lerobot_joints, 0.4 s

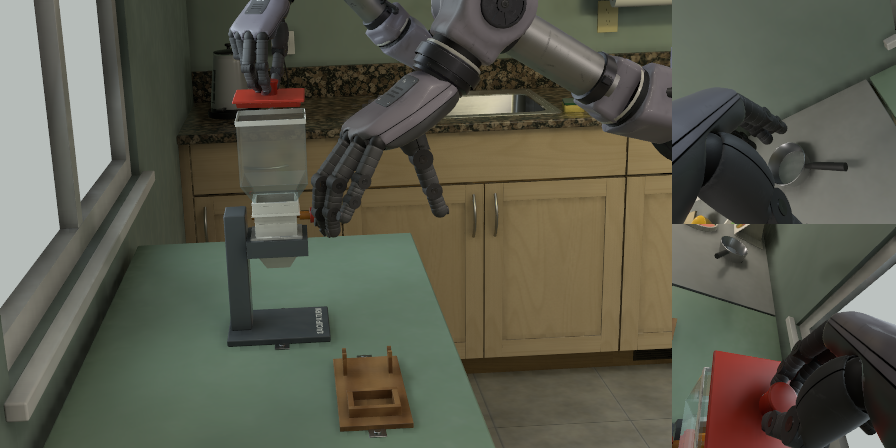R joints 28 16 109 44 -105 -27, 544 -269 420, 0 0 -100, 69 72 0, 19, tips 16 30 124, 22 65 126, 5 63 125, -12 43 56, -28 40 51. L joints 27 26 95 26 -84 2, 592 425 389, 0 0 -100, -100 0 0, 96, tips 15 12 123, 26 -105 124, 5 -106 125, -16 -106 122, -40 -102 103. Torso joints 733. Base. Camera 903 1350 660, -26 -92 -28, -96 28 -4
{"right_j1.pos": 28.5, "right_j2.pos": 16.2, "right_j3.pos": 108.6, "right_j4.pos": 43.7, "right_j5.pos": -104.7, "right_j6.pos": -26.7, "right_grip.pos": 20, "right_thumb_x.pos": 15.6, "right_thumb_y.pos": 29.7, "right_thumb_z.pos": 124.2, "right_index_x.pos": 22.0, "right_index_y.pos": 64.8, "right_index_z.pos": 125.6, "right_middle_x.pos": 5.0, "right_middle_y.pos": 63.1, "right_middle_z.pos": 124.6, "right_ring_x.pos": -11.8, "right_ring_y.pos": 42.8, "right_ring_z.pos": 55.8, "right_little_x.pos": -27.7, "right_little_y.pos": 39.9, "right_little_z.pos": 51.1, "left_j1.pos": 27.2, "left_j2.pos": 26.3, "left_j3.pos": 94.8, "left_j4.pos": 26.0, "left_j5.pos": -84.4, "left_j6.pos": 2.2, "left_grip.pos": 100, "left_thumb_x.pos": 15.0, "left_thumb_y.pos": 12.0, "left_thumb_z.pos": 123.1, "left_index_x.pos": 25.9, "left_index_y.pos": -105.4, "left_index_z.pos": 124.4, "left_middle_x.pos": 5.0, "left_middle_y.pos": -106.2, "left_middle_z.pos": 125.3, "left_ring_x.pos": -16.1, "left_ring_y.pos": -106.3, "left_ring_z.pos": 121.7, "left_little_x.pos": -39.7, "left_little_y.pos": -102.0, "left_little_z.pos": 103.2, "t1.pos": 732.9, "forward.pos": 0.0, "left.pos": 0.0, "turn_left.pos": 0.0}

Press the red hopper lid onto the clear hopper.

{"right_j1.pos": 27.7, "right_j2.pos": 15.5, "right_j3.pos": 106.3, "right_j4.pos": 42.6, "right_j5.pos": -104.0, "right_j6.pos": -29.2, "right_grip.pos": 5, "right_thumb_x.pos": 21.8, "right_thumb_y.pos": 68.9, "right_thumb_z.pos": 105.0, "right_index_x.pos": 20.0, "right_index_y.pos": 41.7, "right_index_z.pos": 116.6, "right_middle_x.pos": 5.0, "right_middle_y.pos": 45.6, "right_middle_z.pos": 116.0, "right_ring_x.pos": -11.7, "right_ring_y.pos": 42.9, "right_ring_z.pos": 55.8, "right_little_x.pos": -27.5, "right_little_y.pos": 40.0, "right_little_z.pos": 51.1, "left_j1.pos": 27.2, "left_j2.pos": 26.3, "left_j3.pos": 94.8, "left_j4.pos": 26.0, "left_j5.pos": -84.4, "left_j6.pos": 2.2, "left_grip.pos": 100, "left_thumb_x.pos": 15.0, "left_thumb_y.pos": 11.9, "left_thumb_z.pos": 123.1, "left_index_x.pos": 25.9, "left_index_y.pos": -105.4, "left_index_z.pos": 124.4, "left_middle_x.pos": 5.0, "left_middle_y.pos": -106.2, "left_middle_z.pos": 125.3, "left_ring_x.pos": -16.1, "left_ring_y.pos": -106.3, "left_ring_z.pos": 121.7, "left_little_x.pos": -39.7, "left_little_y.pos": -102.0, "left_little_z.pos": 103.2, "t1.pos": 733.0, "forward.pos": 0.1, "left.pos": 0.0, "turn_left.pos": 0.0}
